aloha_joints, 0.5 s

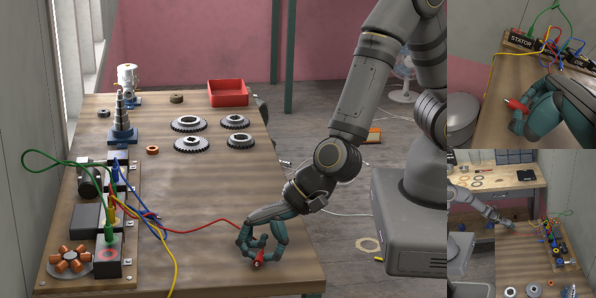R joints -12 17 32 132 76 -28 -23, 400 254 5, 9 35 -93, 97 -24 0, 3, tips 15 27 90, 15 48 91, 5 37 58. Torso joints 504. Camera 371 1163 645, 9 -90 -43, -100 -9 0
[-0.217, 0.303, 0.553, 2.311, 1.330, -0.497, -0.408, 0.04, 0.015, 0.027, 0.090, 0.015, 0.048, 0.091, 0.005, 0.037, 0.058, 0.504]

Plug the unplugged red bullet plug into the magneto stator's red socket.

[-0.209, 0.187, 0.577, 2.201, 1.701, -0.519, -1.024, 0.00, 0.016, 0.036, 0.086, 0.017, 0.039, 0.087, 0.005, 0.037, 0.055, 0.504]
